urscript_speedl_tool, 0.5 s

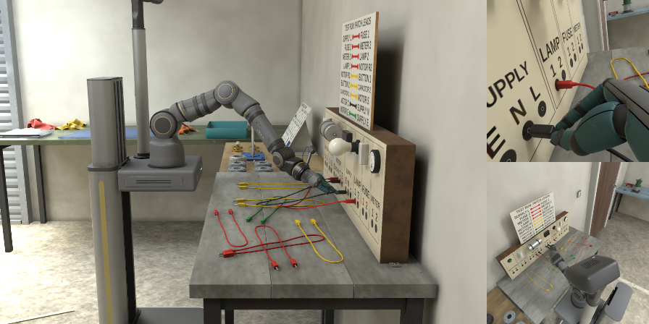R 293 422 1532, 84 53 -7, -9 0 -100, 0, tips 12 32 105, 14 45 106, 5 37 57. Base. Camera 499, 0 21 98, 100 0 0

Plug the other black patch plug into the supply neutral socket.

speedl(in_tool([0.007, -0.015, 0.015, 0.00, 0.00, 0.00]), a=5)
rq_move(255)
set_thumb([0.000, 0.000, 0.000])
set_index([0.000, 0.000, 0.000])
set_middle([0.000, 0.000, -0.003])
set_base([0.000, 0.000, 0.000])
